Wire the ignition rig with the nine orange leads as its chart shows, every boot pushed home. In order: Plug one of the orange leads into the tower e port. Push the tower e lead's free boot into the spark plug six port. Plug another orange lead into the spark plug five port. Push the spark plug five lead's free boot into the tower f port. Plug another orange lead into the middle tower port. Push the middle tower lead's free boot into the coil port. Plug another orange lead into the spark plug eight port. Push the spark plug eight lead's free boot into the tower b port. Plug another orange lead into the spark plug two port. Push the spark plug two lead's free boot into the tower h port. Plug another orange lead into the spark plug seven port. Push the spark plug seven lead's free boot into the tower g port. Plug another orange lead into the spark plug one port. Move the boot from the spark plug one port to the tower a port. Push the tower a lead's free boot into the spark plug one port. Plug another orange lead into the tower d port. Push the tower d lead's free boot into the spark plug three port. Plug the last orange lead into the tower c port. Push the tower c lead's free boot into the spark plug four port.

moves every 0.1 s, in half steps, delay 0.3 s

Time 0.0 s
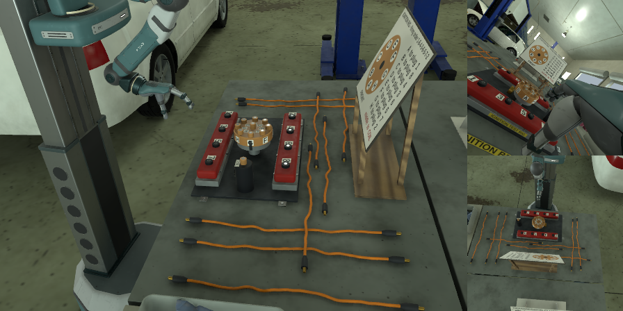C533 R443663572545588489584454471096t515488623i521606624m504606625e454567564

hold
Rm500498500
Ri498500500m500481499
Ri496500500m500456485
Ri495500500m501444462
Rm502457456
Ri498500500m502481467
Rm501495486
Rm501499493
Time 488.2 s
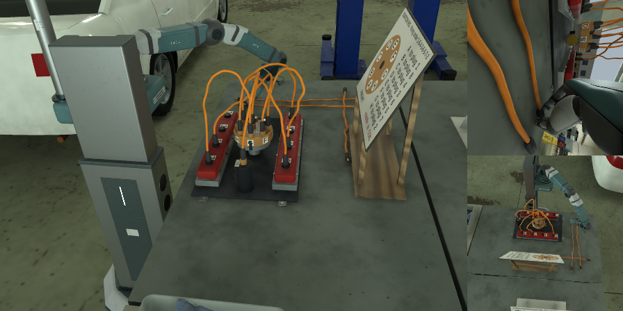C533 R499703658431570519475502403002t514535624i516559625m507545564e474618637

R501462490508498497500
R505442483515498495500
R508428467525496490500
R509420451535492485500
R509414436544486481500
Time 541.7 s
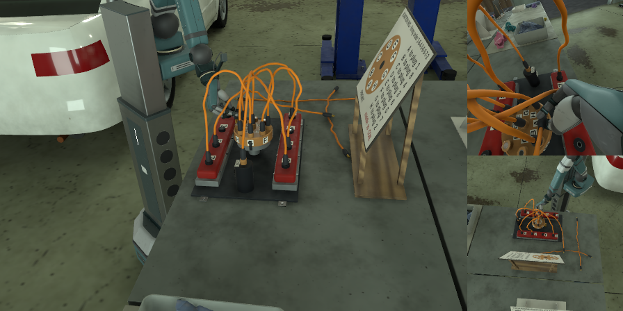C533 R492667565574566487450541423000t495541620i518544623m507545563e447545633

R471492565526508507500
R473494575530508508500t521516497i501490495
R479500583533506511500t521519496i502487493
R485506586535506512500t522521494i503484491
R491510588535504512500t520518494i502484490
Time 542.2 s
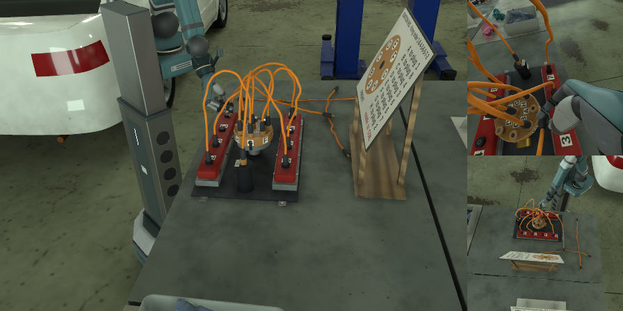C533 R486665577571570494445550433000t495542620i518544623m507545563e442539643

R496514588533504514500t510515492i503489492
R503516586530500514500t509515492i502489492
R506512554520500510500i502490493
R505504521i502491494
Rt509514493
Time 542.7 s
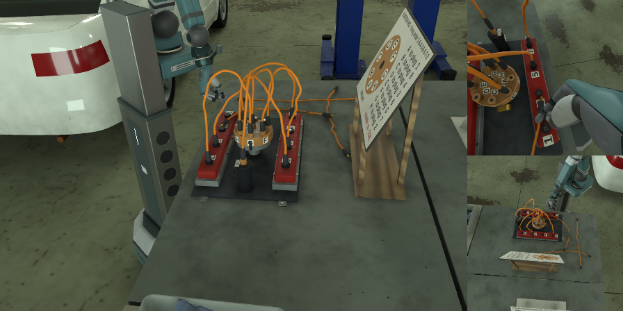C533 R482667598564576510437560451000t509554618i520533617m507546563e440537650

R501500501500498500500t509513493i502492494
R501500501t507505498i501498499m500501498
Rt506498501i500505503
R500500500t506490504i499512507m500501498
Rt505486505i499516507m500499499 B500500503
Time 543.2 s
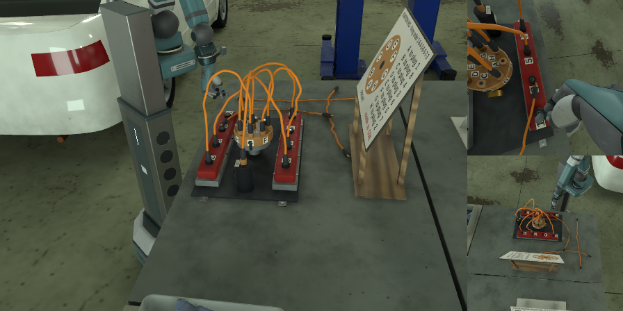C533 R482669605561578517434561456000t509555617i520533617m507546563e441536651

Rt504487505i499514505m500498502 B498500509
Rt504492504i500509503m500498504 B497500519
Rm500498505 B495500528
Rt504494503m499499504 B494500538
Ri501508503m499499503 B492500546
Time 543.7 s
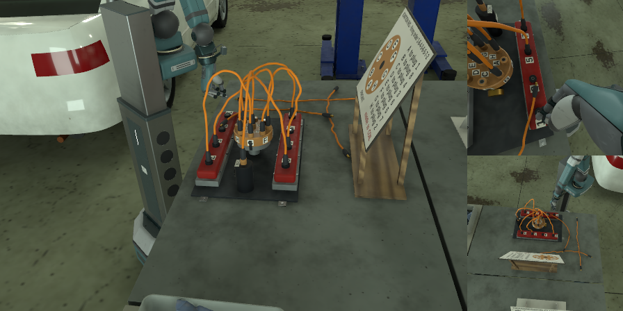C533 R483669606560578518435561455000t509548619i519541622m507545562e441537651

R500500500 B491500553
B490499560
R501500501t503495502m500500501 B489499567
Ri501507503 B488499572
B487499576
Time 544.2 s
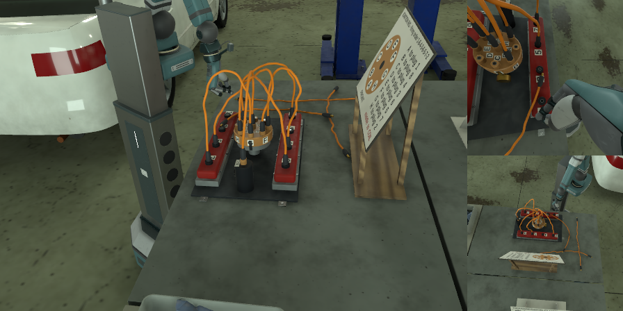C533 R488669615557578527443561445000t509547620i520542622m506544567e440537653

Rt502495502 B487499580
Ri501506502 B486499584
B486499586
Rt502496501 B486499586
B486499586
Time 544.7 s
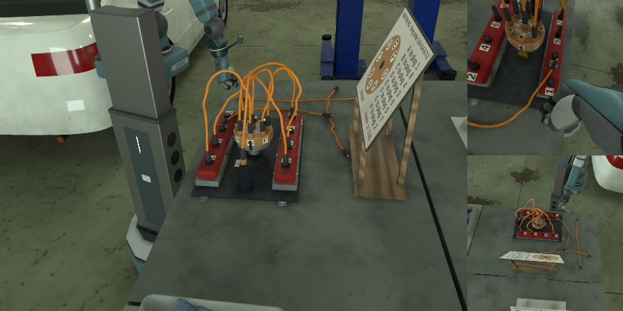C533 R494669630549578540458561433000t509546621i520545624m506544568e438537656

Rt502506497i502493497 B485499585
Rt503518492i504480490 B486499583
Rt505527486i505473484m500501498 B487499579
Rt504518491i505482490m501500497 B488499575
Rt504506498i503496498 B488499570
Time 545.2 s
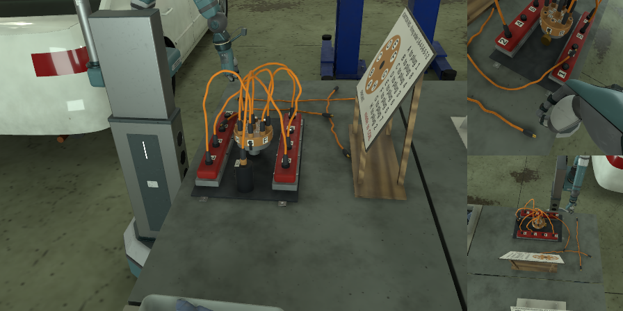C533 R495669653532578554483561423000t511545621i523546624m506544568e433537658

Rt503495503i503509505m500500497 B489499565
Rt502488505i502516507 B490499558
Rt502488505i502516507m500500497 B492499551
R500500500i502512505m501500500 B493499542
Rm500500502 B494499534
